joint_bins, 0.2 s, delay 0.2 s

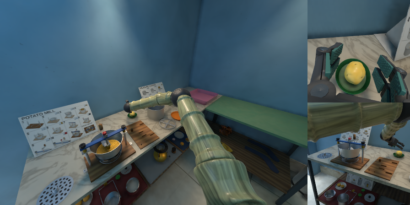R joints 104 31 51 73 43 48 96, 1094 -330 116, 79 -31 -52, -36 -93 1, 75. Torso joints 575. Camera 130 -48 674, 77 -46 -45, -51 -86 0

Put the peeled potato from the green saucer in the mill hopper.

128 128 128 127 128 128 128 170 128
